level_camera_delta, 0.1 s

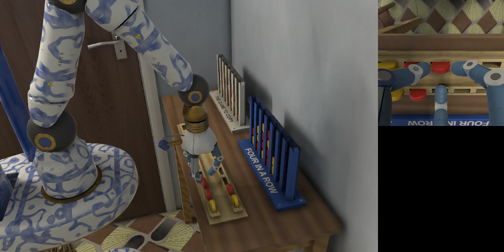R -19 603 690, 1 100 0, 31 0 95, 32, tips 0 -24 146, 21 12 146, -21 12 147. Base. Camera 1425, -5 54 84, 100 9 0

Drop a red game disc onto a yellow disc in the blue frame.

R500517500500500500500t500500500i500500500m500500500 B500500500
